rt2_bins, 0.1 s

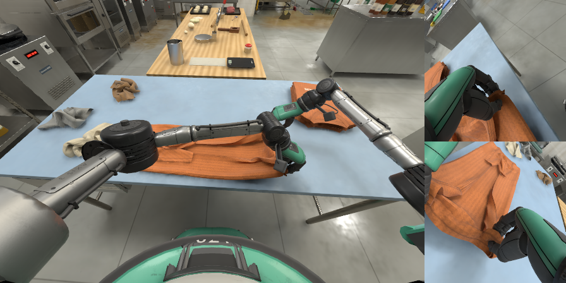R 520 -273 878, 0 0 -100, 9 100 0, 7, tips 16 40 122, 21 62 125, 4 61 124, -13 58 121, -28 60 109. L 339 -251 878, -1 -1 -100, 10 99 -1, 7, tips 15 -39 123, 21 -60 125, 5 -62 124, -12 -58 122, -28 -59 109. Base. Head 0 48. Camera 112 0 1337, 61 0 -79, 0 -100 0

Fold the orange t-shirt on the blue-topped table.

0 130 128 138 128 128 128 255 128 128 128 128 128 128 128 128 128 128 128 128 128 128 128 128 127 138 128 128 128 255 128 128 128 128 128 128 128 128 128 128 128 128 128 128 128 128 128 128 128 128
